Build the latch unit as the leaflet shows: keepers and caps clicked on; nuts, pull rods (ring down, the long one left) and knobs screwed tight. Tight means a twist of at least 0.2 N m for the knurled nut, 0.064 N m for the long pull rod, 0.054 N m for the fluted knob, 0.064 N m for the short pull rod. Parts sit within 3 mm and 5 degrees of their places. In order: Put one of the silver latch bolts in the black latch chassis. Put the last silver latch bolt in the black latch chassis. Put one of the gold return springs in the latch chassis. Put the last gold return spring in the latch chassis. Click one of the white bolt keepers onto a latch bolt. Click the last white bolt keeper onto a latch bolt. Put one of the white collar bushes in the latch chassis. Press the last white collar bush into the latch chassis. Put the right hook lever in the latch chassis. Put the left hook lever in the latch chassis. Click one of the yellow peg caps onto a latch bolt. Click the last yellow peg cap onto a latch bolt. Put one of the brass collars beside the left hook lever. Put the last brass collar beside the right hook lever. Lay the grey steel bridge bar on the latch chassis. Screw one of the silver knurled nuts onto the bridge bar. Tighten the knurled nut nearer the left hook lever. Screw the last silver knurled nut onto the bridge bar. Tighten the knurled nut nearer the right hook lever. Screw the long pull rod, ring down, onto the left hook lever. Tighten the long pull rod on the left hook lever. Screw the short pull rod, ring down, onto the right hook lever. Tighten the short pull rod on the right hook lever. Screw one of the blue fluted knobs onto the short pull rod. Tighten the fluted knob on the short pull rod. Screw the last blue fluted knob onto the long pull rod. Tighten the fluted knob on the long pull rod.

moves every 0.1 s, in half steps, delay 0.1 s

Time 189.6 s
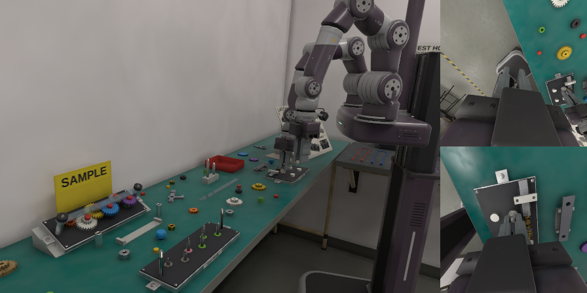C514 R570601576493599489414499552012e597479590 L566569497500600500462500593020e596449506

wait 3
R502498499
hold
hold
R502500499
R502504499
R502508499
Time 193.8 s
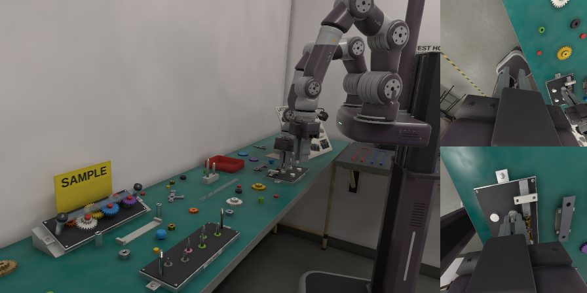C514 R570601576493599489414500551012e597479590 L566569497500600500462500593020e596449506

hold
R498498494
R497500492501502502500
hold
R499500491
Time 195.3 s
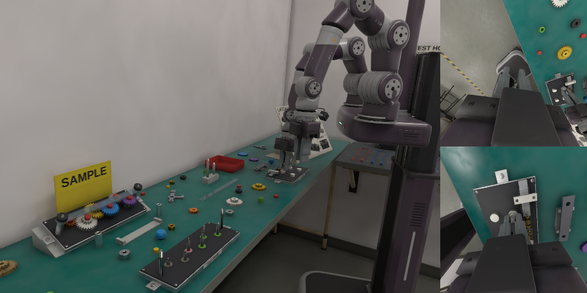C514 R570601576492599490415499552012e597479589 L567569497500600500462500593020e596449506

R496500498
R495500496500500500500
hold
R494500494
R497500495
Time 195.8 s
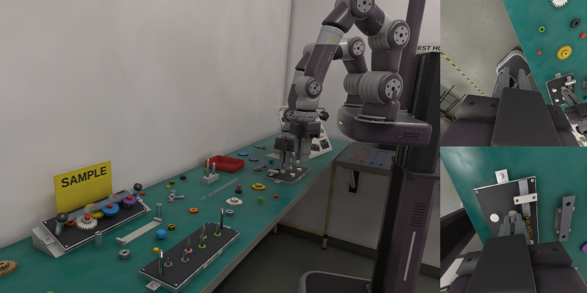C514 R570601576493599489414499552012e596479589 L567569498500600500462500593020e596449506

R498500497
hold
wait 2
R498502497
R498506497
R498508497
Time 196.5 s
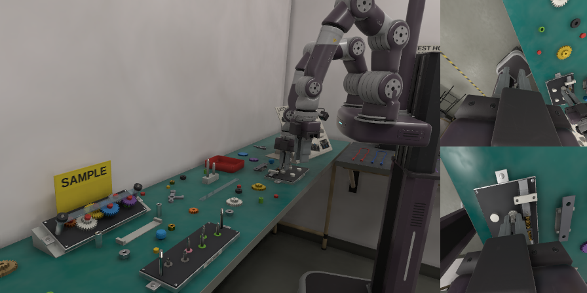C514 R570602576493599489414499552012e597479589 L567569497500600500462500593020e596449506

R499498498
hold
hold
hold
hold
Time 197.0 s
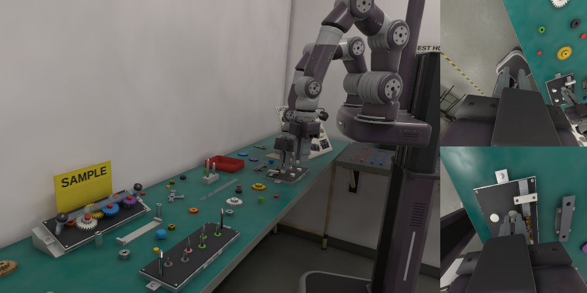C514 R570602576493599489414499552012e597479590 L567569497500600500462500593020e596449506

hold
R496500493
R493500490
R495500489
hold
R498500489
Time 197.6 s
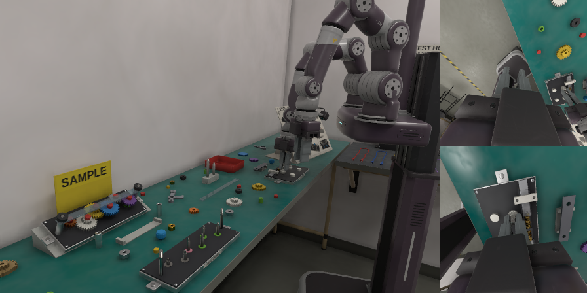C514 R570602576493599489415500552012e596479589 L567568498500600500462500593020e596449506

R501500490
hold
R502500492
R503500493
R504500495
R502500496
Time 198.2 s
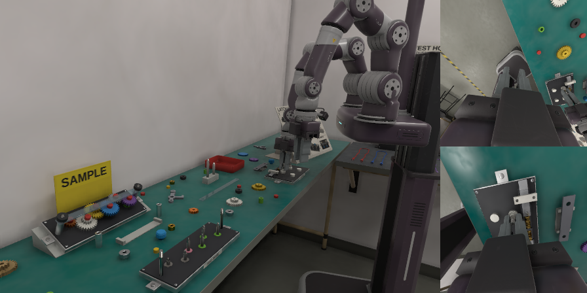C514 R570602576493599489415499552012e597479589 L567569498500600500462500593020e596449506

R503500498
R502500499
R500500500
R497500499
R496500500
